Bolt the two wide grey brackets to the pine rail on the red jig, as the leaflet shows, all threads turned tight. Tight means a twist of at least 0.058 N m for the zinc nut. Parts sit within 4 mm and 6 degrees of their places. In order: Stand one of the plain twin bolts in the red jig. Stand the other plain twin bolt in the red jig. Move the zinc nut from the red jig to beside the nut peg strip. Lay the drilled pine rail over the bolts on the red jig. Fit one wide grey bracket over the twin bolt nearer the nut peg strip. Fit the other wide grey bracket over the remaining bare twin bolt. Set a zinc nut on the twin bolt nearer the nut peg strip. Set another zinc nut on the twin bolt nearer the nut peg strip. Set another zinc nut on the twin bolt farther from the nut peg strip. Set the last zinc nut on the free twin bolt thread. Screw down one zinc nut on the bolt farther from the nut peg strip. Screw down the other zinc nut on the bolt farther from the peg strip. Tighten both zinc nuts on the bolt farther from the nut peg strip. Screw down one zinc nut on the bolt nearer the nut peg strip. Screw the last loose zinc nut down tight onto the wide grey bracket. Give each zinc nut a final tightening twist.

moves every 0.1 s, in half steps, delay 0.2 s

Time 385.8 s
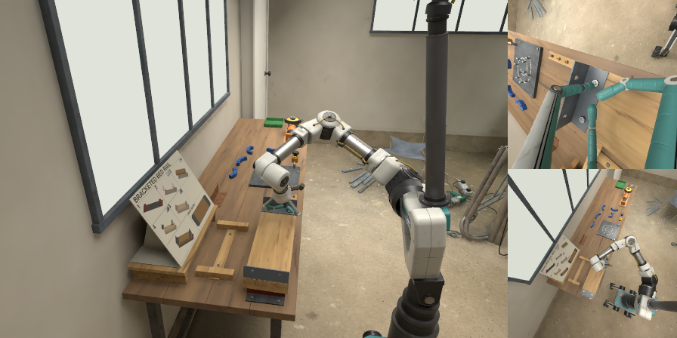C526 R535703572521582553467557424008t500500700i513507646m486508646e576614596

R519500493t500506498
hold
R519502494
R519502494
R522502496
R523502497t500504499
R523502499499500496500t500503499
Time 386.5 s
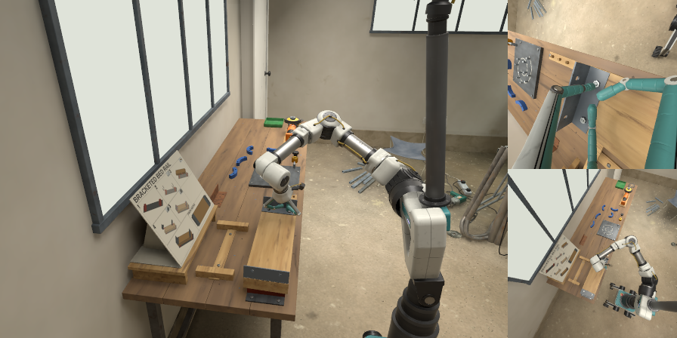C526 R535703572521583553467556425009t500502699i513507646m486508646e577614596

R523500499
R523496499t500501500
R523488499t500499501
R521482498t500497501
R501482497t500499500
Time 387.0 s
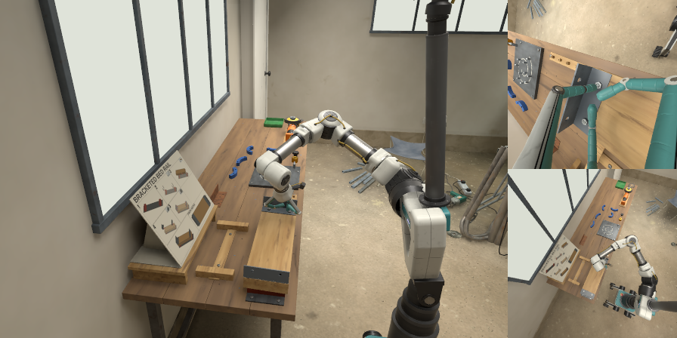C526 R536702573521583552467556424011t500505698i513507646m486508646e578614597

R475488502t500498500
R471496503t500498501
hold
hold
hold
